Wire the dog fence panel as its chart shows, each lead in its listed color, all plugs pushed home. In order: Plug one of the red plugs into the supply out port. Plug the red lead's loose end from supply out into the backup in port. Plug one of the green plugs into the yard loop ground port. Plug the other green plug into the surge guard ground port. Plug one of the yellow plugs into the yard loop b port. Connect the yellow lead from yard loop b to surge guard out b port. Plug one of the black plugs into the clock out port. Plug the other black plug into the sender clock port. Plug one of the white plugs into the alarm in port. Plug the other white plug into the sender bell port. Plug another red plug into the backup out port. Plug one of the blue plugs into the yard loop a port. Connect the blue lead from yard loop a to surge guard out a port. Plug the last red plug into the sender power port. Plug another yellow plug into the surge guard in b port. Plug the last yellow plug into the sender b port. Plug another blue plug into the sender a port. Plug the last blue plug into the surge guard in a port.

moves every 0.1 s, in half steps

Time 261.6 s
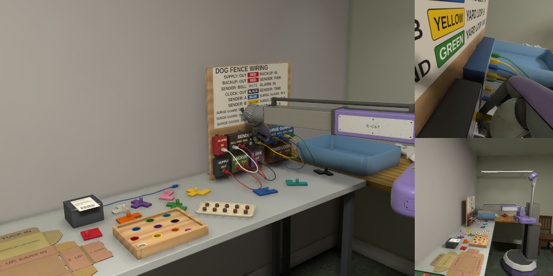C513 R558613719474587542588503547000t509543620i516563622m507532570r492529564l483531557e564570664

hold
hold
R495504501t509522489i505469489
R499502497t504510496i502487497r500500499l501500500
R500502496t499500500i499500500r500500501l500500501
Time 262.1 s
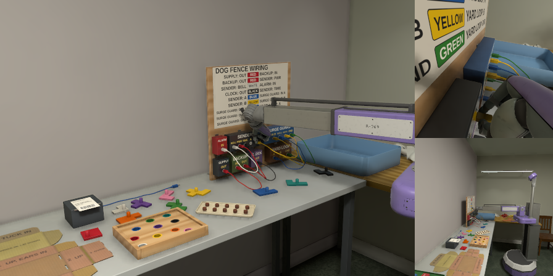C513 R558613719474587542588503547000t509542620i516564623m507533570r493529564l483531557e565570663

Rt499500500i499501500r499500500l500500501
R500500496t499499500r500500499l500500501
R503498495i500499500r500500499l501500500
R504490493t500498499i500501500
R506478490t501493500i499504500m500500503r500500503l500500502
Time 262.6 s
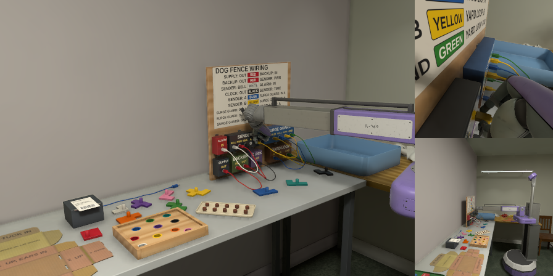C513 R558612718474587542588503548000t508540619i515567623m507532570r493529565l483531557e566569663

R510458483497496498500t504490501m500501508r499501507l500500506
R514444476493490496500t505491502m500500509r499501505l500500505
R515442467488480493500t505494502i500499500m499502509r499500503l500501508
R513450459483472490500i500498500r500501503l500501505
R510460452480468486500i501497500m500503506r500501503
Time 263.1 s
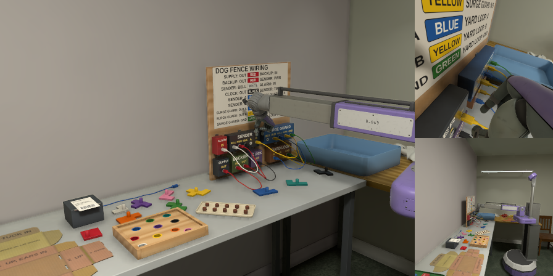C513 R561601710474592529580504560007t514529622i515568623m506534582r492530573l482531565e570557658

R508470449480466483500i500497500m500501503r500501503l500501502
R505480445483466483500t501500500m500501503r499501503l500501502
R504490442483466483500i500499500m500501502r499501503l500501502
R502496443484466481500m500501502l500501502
R500502442485466479500l500501502
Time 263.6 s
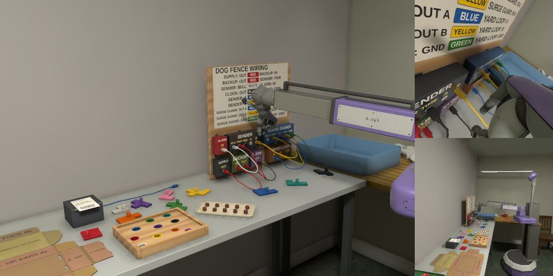C513 R562598696484598508559503581007t515529622i515566623m506536586r491531577l482532568e574551649

R497506442486468480500l500500502
R497510442489468479500
R495514443489468479500
R493518442490466478500l500500501
R492520444490466478500
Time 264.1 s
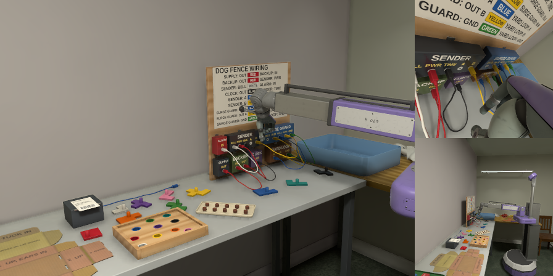C513 R561602681502600497534502594007t515529622i515566623m506536586r491532578l481532570e573552639

R489522444493468477500
R488524446494468475500
R486526445494466475500
R485528447496466476500
R484528449498468476500
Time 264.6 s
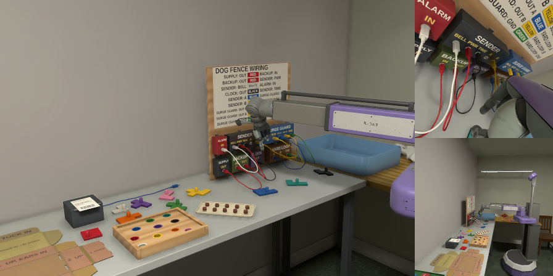C513 R558608667524597496507502600007t515529622i515566623m506536586r491532578l481532570e568558627

R481530449500468477500
R481534449500466477500
R479536450503466476500
R477536453504468477500
R473536456504468477500
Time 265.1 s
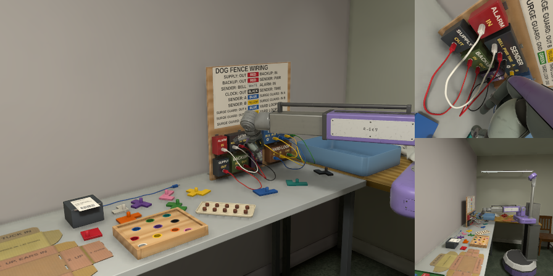C513 R552617656543590508478502598007t515529622i515566623m506536586r491532578l481532570e562568613

R471538459506466478500
R469540463507466476500
R468540464509466477500
R463540468511468478500
R461540476512468479500
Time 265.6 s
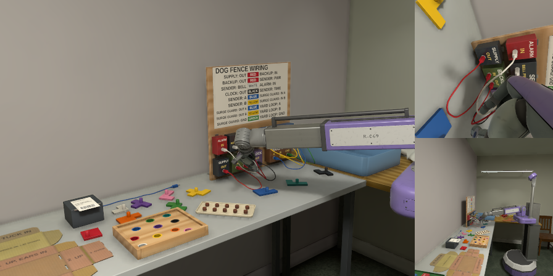C513 R544627648555578529452501588007t515529622i515566623m506536586r491532578l481532570e555581600

R456540483513466482500
R452540490513466482500
R438542502512472484500
R424542518510478487500
R419538533506486494500
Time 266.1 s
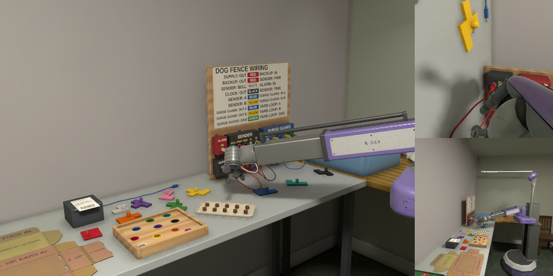C513 R528637649556566550433502574007t515529622i515566623m506536586r491532578l481532570e545595595

R424528545
R438516545
R457508537
R478502522
hold
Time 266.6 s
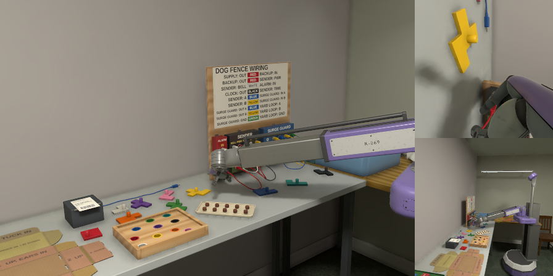C513 R516641657556566551432502573007t515529622i515566623m506536586r491532578l481532570e531599603

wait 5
R504496500
hold
hold
R503498499
hold
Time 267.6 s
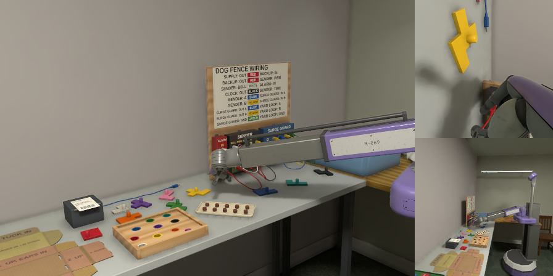C513 R516641657555566551432501573007t515529622i515566623m506536586r491532578l481532570e532599603

B503501500
B511505500
B521511500
B532516500
B541520501
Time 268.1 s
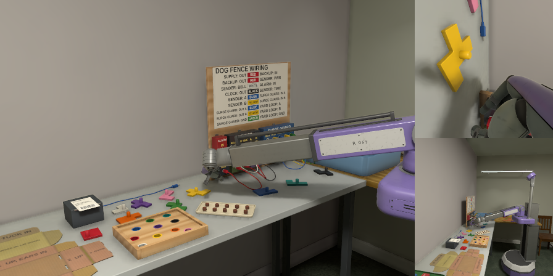C513 R505641660555566551431501573007t515529622i515566623m506536586r491532578l481532570e522599605

B548523501
B553526500
B555527500
B554527501
B551525501
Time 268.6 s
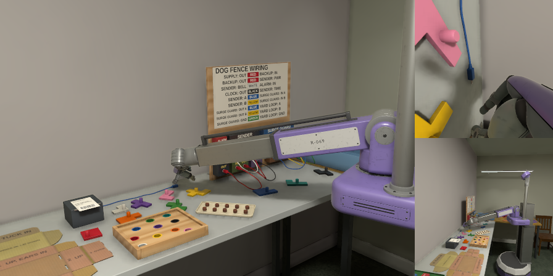C513 R472641667555566551431501573007t515529622i515566623m506536586r491532578l481532570e491599612

B546522500
B539519500
B529514500
B518509500
B508504500
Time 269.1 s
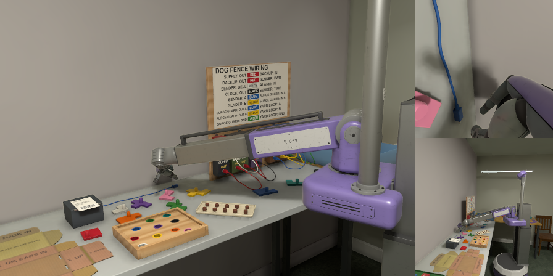C513 R454641671555566551431501573007t515529622i515566623m506536586r491532578l481532570e471599616

hold
hold
hold
hold
R503516507
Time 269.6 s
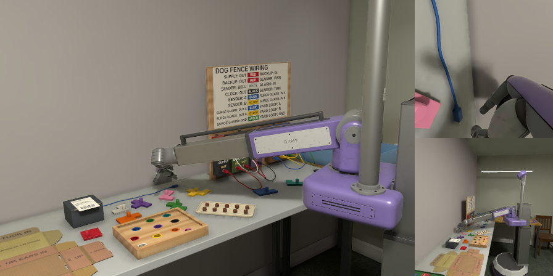C513 R454641671555566551431501573007t515529622i515566623m506536586r491532578l481532570e470599616

R505532510500502500500
R505544510
R503544507502502501500
R502536504
R503526502
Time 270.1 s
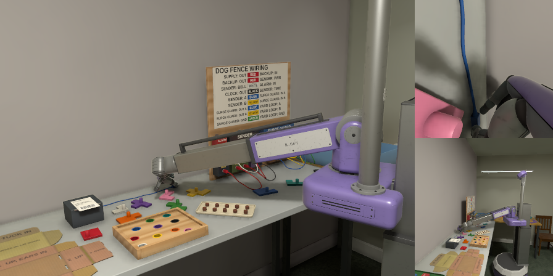C513 R455652672556565551432501574007t515529622i515566623m506536586r491532578l481532570e470608618

R504512500
hold
hold
R502498501t501502500i501496499
Rt501504500i501495499
Ri500498500
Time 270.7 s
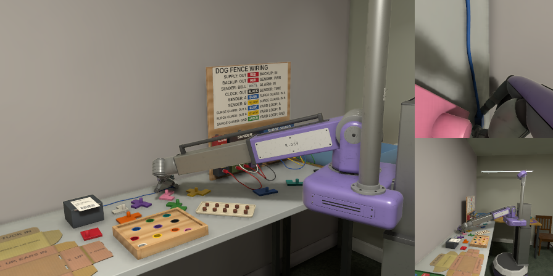C513 R455653672556565551432501574004t514531622i516563622m506536587r491532578l481532570e470610618

Rt501504500i500502500
Rt501504500i500502500
Ri500498500
Rt501504500i500499500
Rt501504500
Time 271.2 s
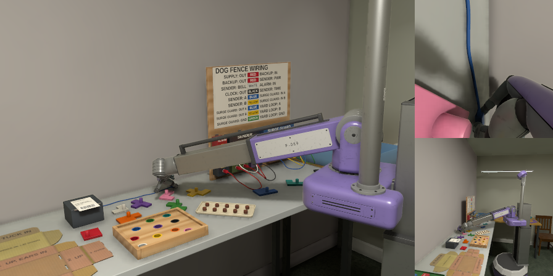C513 R455653672556565551432501574000t514535622i516563622m506536587r491532578l481532570e470610618

Rt501504500i500498500
Rt501504500i500496499
Rt501501500i500499500
Rt502507497i501493499m500499499r501499498l501500500
Rt503513494i502487497m500498496r501499496l502499496
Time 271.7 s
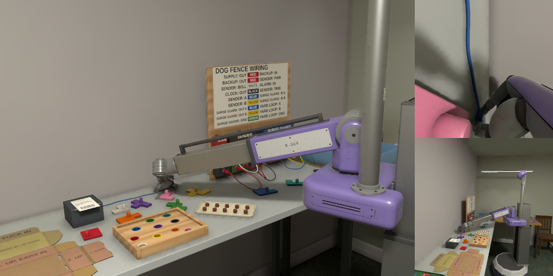C513 R455653672556565551432501574000t514537622i516562622m506536586r491531578l481532570e470610618

Rt503514494i502486496
Rt502509497i501493499m500498496r500499496l502500496
Rt502507498i501495499m500498496r500499496l501500496
Rm500498496r500499496l501499496
Rm500499496r500499496l501499496
Rm500499496r500499496
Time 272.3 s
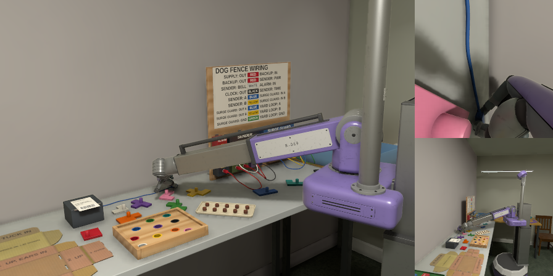C513 R455653673556565551432501574000t514537622i516561622m506533580r492529570l484530561e470610618

Rm501499496r500499496
R503488499m501499496r500500496l500501499
R502476501
R498456499m500500497
R492440498
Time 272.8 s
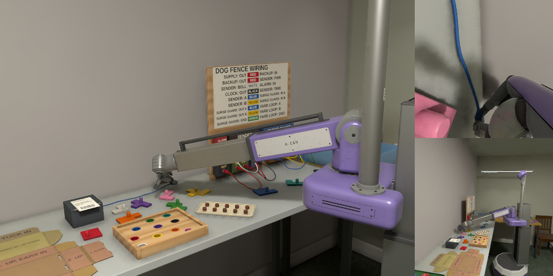C513 R454647672556565551432501574000t515537622i516561622m507533575r492529567l483531559e470606618

R487418495m500500498r500500497
R483400494498496499500
R483390494498488499500
R484386492497480498500
R484386492498474496500
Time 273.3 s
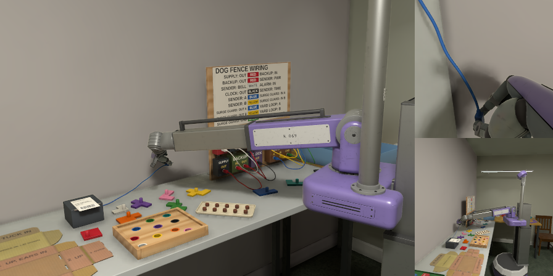C513 R449622671551566555425503567000t515537622i516561622m507533573r492529566l483531559e469585617

R484386492498470496500t501509496i500493498m500500499l501500500
R485386493499470497500t502511496i501491498m500500498r499500497
R485384493500470500500t502512495i502489497m500500498l500500499
R485386493502468501500t502513495i502487497m500500498
R485386493502468501500t502514494i502485496
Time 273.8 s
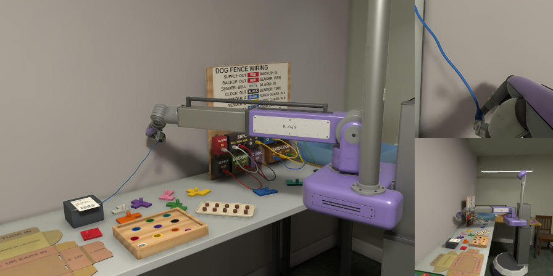C513 R444594669536565567410504544000t515538621i516561622m507533571r492529565l483531557e474560616

R485386493503468499500t502515494i502484496m500500499r500500498
R485384493503470499500
R487384495504468500500i502486496
R487386495504468500500
R490386494505470499500
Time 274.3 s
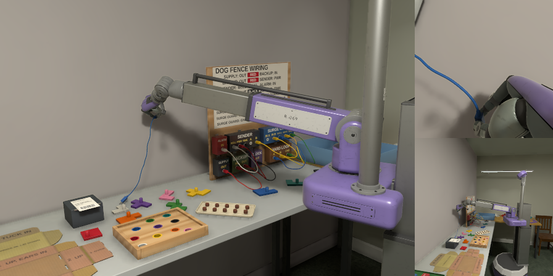C513 R439565668517563576402504519000t514538622i516560622m507533570r492529564l483531557e480537616

R490384494505470499500
R491386495505470499500
R494386494505468499500
R496386495507468500500
R502386497508470498500
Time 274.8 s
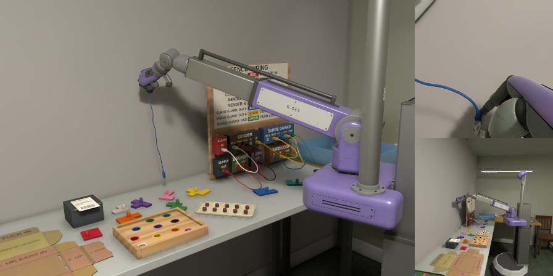C513 R435537666497558581400506492000t514538622i516560622m507533570r492529564l483531557e485513619

R522392495507470497500
R546404490506470494500
R578428486508470495500
R603454485511470497500
R617478484514470499500
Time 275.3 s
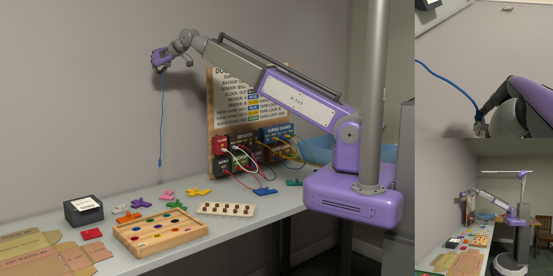C513 R451518663477552582406511467000t514538622i516560622m507533570r492529564l483531557e503497621

R621492484514470499500
R621504484516472500500
R621510484516472500500
R620516486517474499500
R618518487517476499500
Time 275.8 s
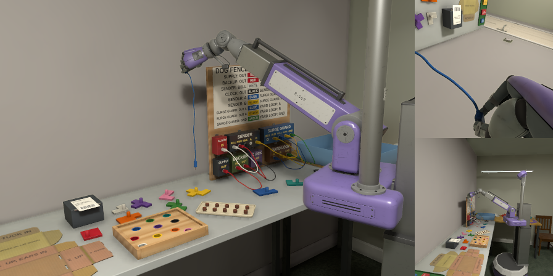C513 R479520659457540581417517447000t514538622i516560622m507533570r492529564l483531557e536503620

R606518487514482499500
R591518489512488500500t503517493i502487496
R568514492509494501500
R551512496
R530506497t503513495i502488497m500500499l501500500
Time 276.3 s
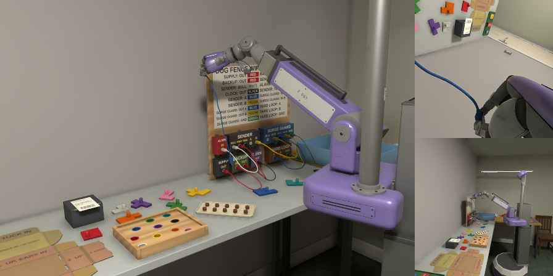C513 R497523657450533580421521442000t514538621i516561622m507533570r492529564l483531557e556509617

R513504498500502500500t502508497i501493499
R503500499t502506498i501494499m500500501l501500501
Rr500501499l501500502
Rm500500502r500501500
Rl501500502
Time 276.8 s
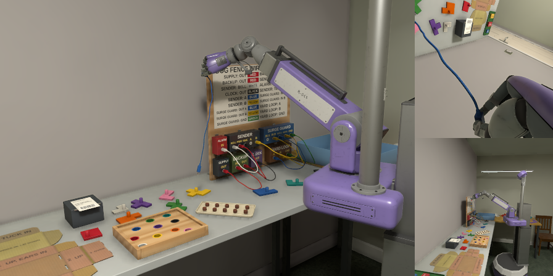C513 R497523656451533581421521443000t515538622i516561622m507533571r492529565l483531557e557510617

hold
B498499500
B491495500
B480488500
B468481501
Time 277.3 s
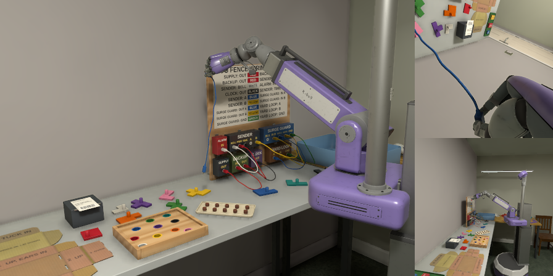C513 R504523655451533581421521443000t515538622i516561622m507533572r492530565l483531558e562510616

B459476501
B453473501
B449471501
B448470501
B450471500
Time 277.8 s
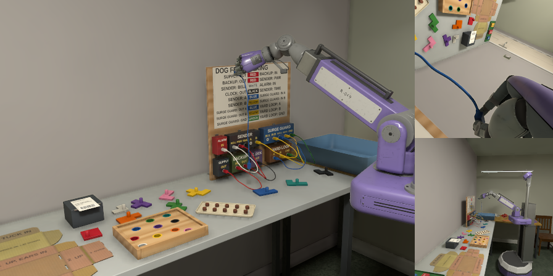C513 R535523650450533580421521443000t515538622i516561622m507533572r492530565l483531558e591510611

Rt500508497m500500501 B455474500
B462478501
B471483501
B483490500
hold
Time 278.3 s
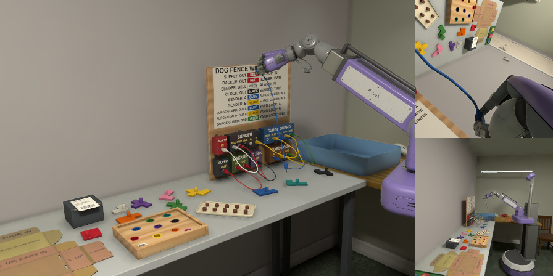C513 R554522647450533580421521442000t514538622i516561622m507533573r492530565l483531558e613510608

hold
hold
hold
R504498500
hold
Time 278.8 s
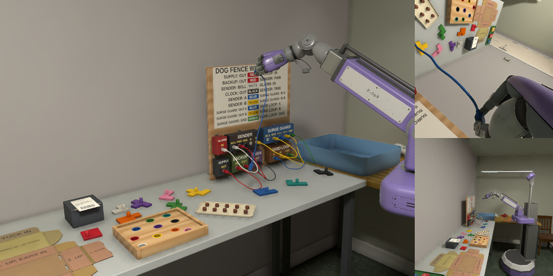C513 R552523647450533580421521442000t514538622i516561622m507533573r492530565l483531558e613510608

hold
hold
hold
hold
R525500513502500501500
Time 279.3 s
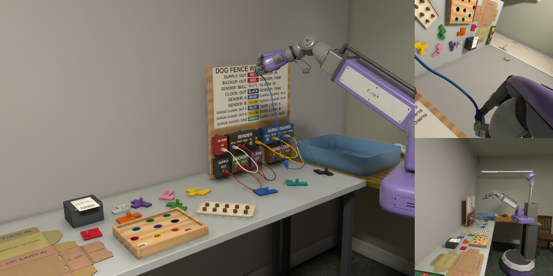C513 R553523648450533580421521442000t514538622i516561622m507533573r492530565l483531558e613510608

R552500526504502500500
R575502538505504499500
R587502545504504498500
R592504548505504496500t502508497
R592504548t502510496i501492498m500500499
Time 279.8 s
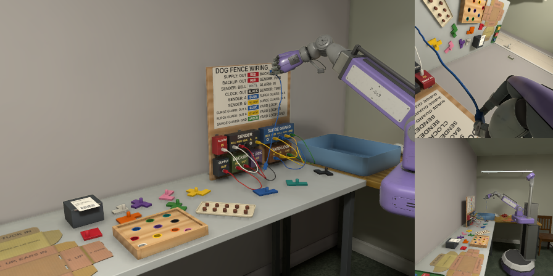C513 R572524658453530583420525445000t514538622i516561622m507533573r492530565l483531558e626511613

R592504548503504495500t502511496i501490498m500500498r499500498
R592504548503504495500t502512495i502488497l501500500
R592506548503504495500t502514494i502486496
R591508547503504495500t502515494i502485496m500500499
R590510549504504493500r500500498
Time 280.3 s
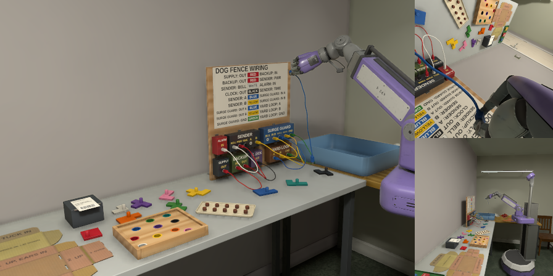C513 R595526670456530585420529448000t514538621i516561622m507533570r492529565l483531557e644512621

R590512549504506493500
R590514549503506495500t503516493
R591518547503504495500
R591520547501504494500
R589522546501504494500
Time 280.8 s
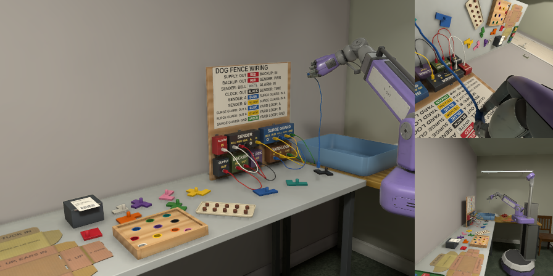C513 R618530682459529587420534451000t514538622i516560622m507533570r492529564l483531557e660514630

R584530546501506494500
R579540543500504493500
R566556535495504492500
R547572523490504494500
R516586512487504495500
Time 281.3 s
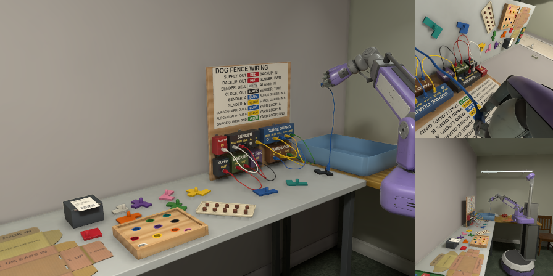C513 R634544691463534586420536452000t514538622i516560622m507533570r492529564l483531557e673522638

R487592506486502496500
R464590506486502496500
R448584509486502496500
R436574513488502497500
R427566517489502498500
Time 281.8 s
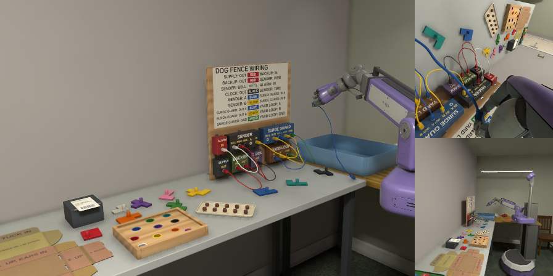C513 R623566693466545583420532449000t514538622i516560622m507533570r492529564l483531557e664536642

R419556519489500498500
R414550519491500499500
R413548518491500499500
R411548516492500498500
R412546515494500499500
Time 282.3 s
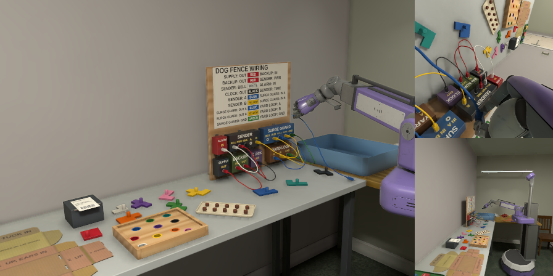C513 R601579698467551579421530447000t514538622i516560622m507533570r492529564l483531557e646545650

R411546512494498499500
R410546509492498498500
R410546507492500498500
R413548506494500499500
R413550506494500499500
